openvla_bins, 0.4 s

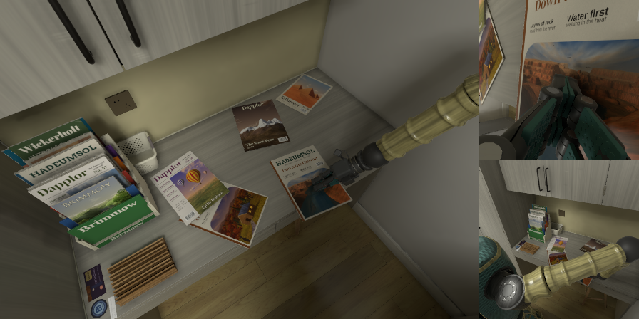R 298 95 982, -69 48 55, 72 31 63, 0. Base. Camera 909, -7 -56 -83

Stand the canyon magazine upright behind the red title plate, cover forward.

128 123 121 128 128 128 0 128 128 128
